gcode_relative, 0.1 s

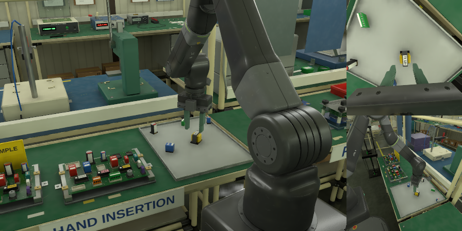R 540 -125 69, -1 1 -100, -86 -52 0, 43. Camera -296 487 588, 77 -48 -42, -53 -85 -1

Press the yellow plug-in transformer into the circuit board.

G91 G1 X0.7 Y-3.5 Z-2.4 A0.0 B-0.1 C-0.6 S42.7
